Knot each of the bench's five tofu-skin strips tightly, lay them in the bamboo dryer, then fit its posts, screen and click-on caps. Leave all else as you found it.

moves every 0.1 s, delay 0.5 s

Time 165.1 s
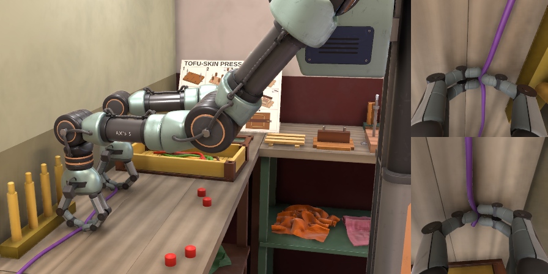C516 R437621562491600501402491516000t500488628i512505631m488505631e521550555 L433621499502600500401502516000t500512629i512495630m488494630e505553471

R508498458473507500500 L505469491501468499500
R507500459471507500500 L506468491502463499500
R507500461471507501500 L507467491503458499500
R508500468474506502500 L508468492506454499500
R507500473478504502500 L509470494508453499500
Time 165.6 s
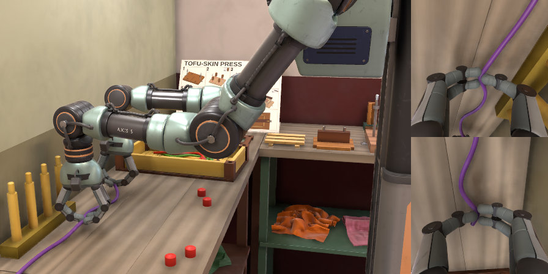C516 R439615550490598482403494524000t500488629i512505631m488505631e524553553 L434615497502600501401503490000t500512629i512495631m488494631e508555470

R506499478482503502500 L509473496509453499500
R506499482486503502500 L509474497511453499500
R505499486489502502500 L509475497511453498500
R504498488491501502500 L510477498512454497500
R505499490492501502500 L510478499512454496500
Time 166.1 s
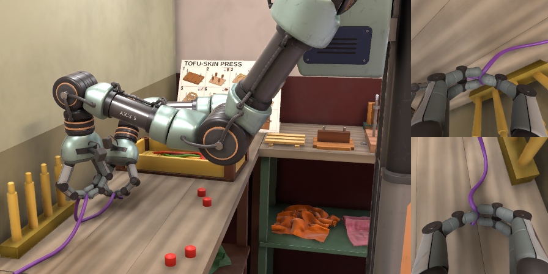C516 R443614529485578439407509535000t500488629i512505631m488505631e530557555 L437598493500600508431506428000t500512629i512495631m488494631e511558468

R505499491493501502500 L510478499513453494500
R504499493494501502500 L509479500513455492500
R503499494494500502500 L509482499514456491500
R504500494494500502500 L509484499514456490500
R503499494495500502500 L509487498514457488500
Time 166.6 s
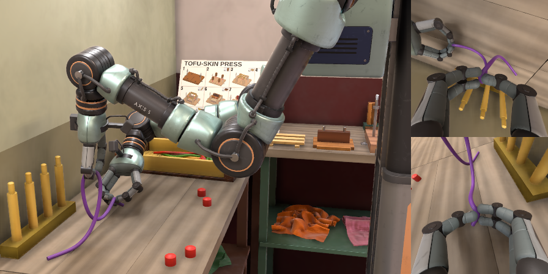C516 R445614519480560423408516536000t500488629i512505631m488505631e534559555 L441584492489597524508525403000t500512629i512495631m488494631e518562463

R504499493495501502500t500508496 L509491498514456487500
R503499493495501501500 L508495496513456486500
R503500493495500501500 L507502496511457484500
R501499494496500502500 L506509495509458482500
R501499495496500502500 L505522494506458480500
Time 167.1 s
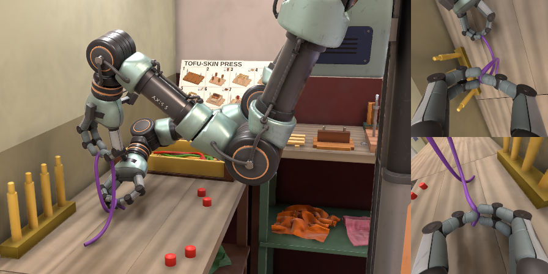C516 R447613515477550416408517535000t500488629i512505631m488505631e536561555 L445574491478592533578537450000t500512629i512495631m488494631e523565461

R501500495496500501500 L503533491502460480500
R500499496497501501500 L500539491495467481500
R500500497498501501500 L498541491490474482500
R500500497498500501500 L496543491488477484500
R499500498498500501500 L493543490487477487500
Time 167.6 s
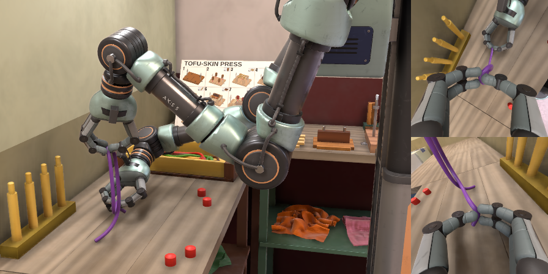C516 R447613512475542412408517534000t500489629i512505631m488505631e536561555 L449574490475591534594515529000t500512629i512495631m488494631e527566460

R500499498498500499500 L489541488489477491500
R500499498498500498500 L484539486491478495500
L477531484495482499500
R501499499 L472525484498485501500
R502499499 L477520487499490501500t500492495
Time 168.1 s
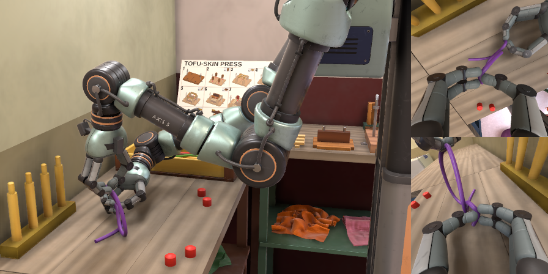C516 R447614509474536411408518534000t500489629i512505631m488505631e535560555 L449595484493599514563493577000t500512629i512495631m488494631e525565461

L485517491500494501500
L494510497500497501500t500496497i500501498m500502498
Lt500504499i500492499m500493499
Lt500509500i500486500m500487500
L501498500t500510501i500485501m500486500
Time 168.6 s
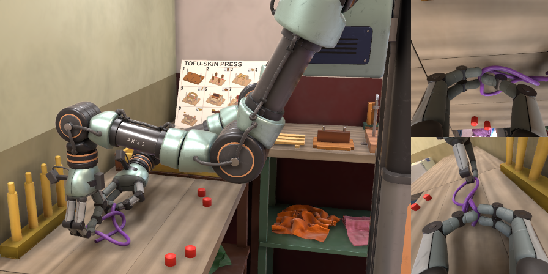C516 R447614509475535410408520534000t500489629i512505631m488505631e533559555 L438614477501600500531500595000t500512629i512495631m488494631e515563457

Li500490501m500491501
Lt500503500i500496500m500496500
hold
L501499500
hold
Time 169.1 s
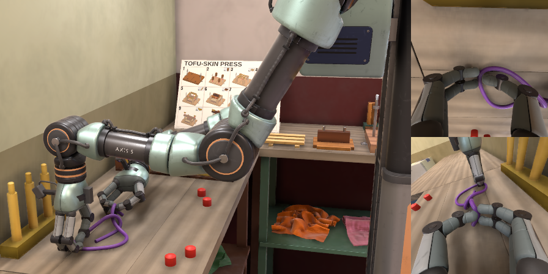C516 R447614508475535410408520533000t500489629i512505631m488505631e534560555 L434619474500600500525500597009t500515629i512489630m488489630e512561455

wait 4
L501497500
L501487500500501500500
L502477501500504500500
L505474505501518500500
L509477510501534500500
L511485512500542500500
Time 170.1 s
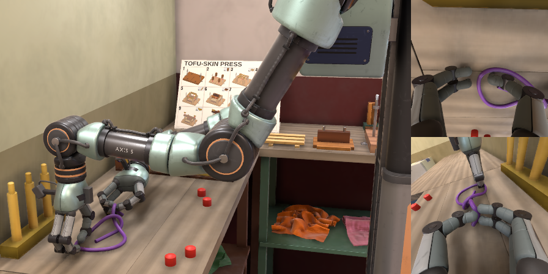C516 R447614508475535410408520533000t500489629i512505631m488505631e534559555 L434619474500600500525500597024t500522629i512480631m488480631e512561455

L511490513500544500500
L511493512500544500500
L510494511500545500500
L509496509500546500500
L507497508501545500500
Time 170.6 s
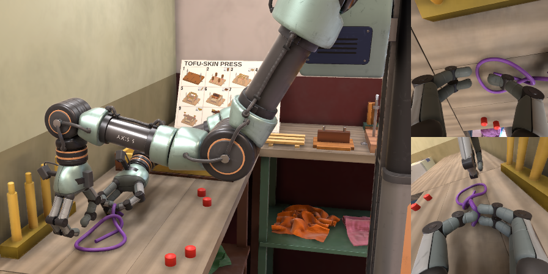C516 R447614508475535410408520533000t500489629i512505631m488505631e534559555 L436610476500600501549499587024t500522629i512480631m488480631e513561457

L505498505502546499500
L503498503502545500500
L502498502502544501500
L502499502501542501500
L501499501501528500500
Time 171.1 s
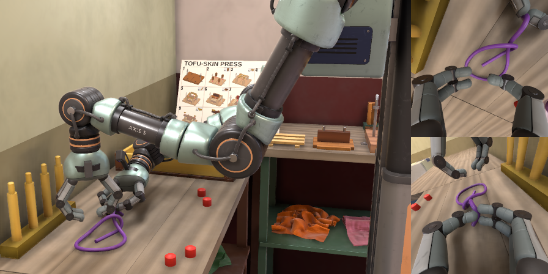C516 R447614509475535410408520533000t500489629i512505631m488505631e534559555 L441606482500600501597500525024t500522629i512480631m488480631e517562463

hold
hold
hold
L506507501502501501500
L510516503503503502500
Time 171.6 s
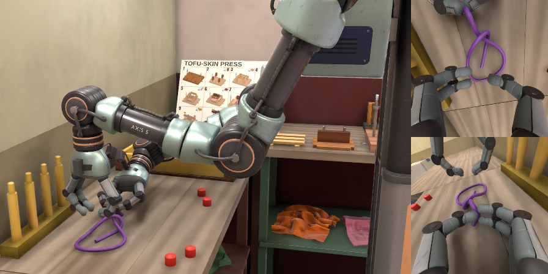C516 R447614508475535410408520533000t500489629i512505631m488505631e534559555 L442606484501600503584501446024t500522629i512480631m488480631e517562463

L511525503503503503500
L510531504503503503500
L507530502
L503522500500500501500
L501512500
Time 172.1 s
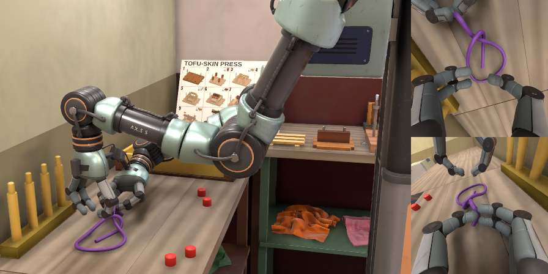C516 R447614509475535410408520533000t500489629i512505631m488505631e534559555 L442607485501600504579502439024t500522629i512480631m488480631e518562463

hold
Lt500494501i500505500m500505500
hold
hold
Lt500497501i500505500m500505500
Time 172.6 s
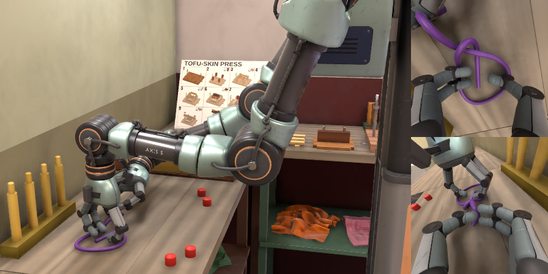C516 R447614508475535410408520533000t500489629i512505631m488505631e534559555 L446621486498600508576506436024t500522629i512480630m488480631e524565461

Li500505500m500505500
Lt500498501i500505500m500505500
Lt500498501i500505500m500505500
Lt500497501i500505500m500505500
Li500505500m500506500
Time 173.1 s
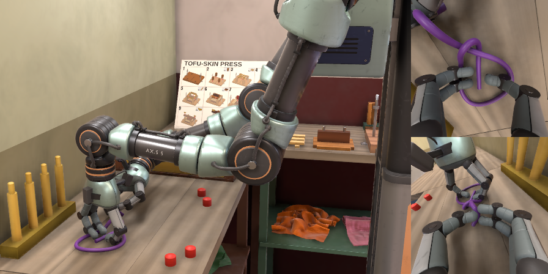C516 R447614509475535410408520533000t500489629i512505631m488505631e533559555 L446621487497600508576507436016t500516629i512483631m488483631e524565462

Lt500497500i500506499m500506499
Lt500497500i500506499m500506499
Lt500496500i500506499m500506499
Li500500499m500500499
Lt500496500i500500499
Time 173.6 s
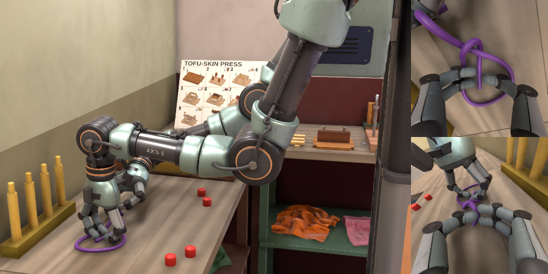C516 R447614509475535410408520533000t500489629i512505631m488505631e534559555 L445621487497600508576508436009t500513629i512488631m488487631e524565462

Lt500500499i500502499m500502499
Lt500498498i500506498m500505498
Lt500495496i500508497m500508497
Li500508496m500508496
Lt500494496
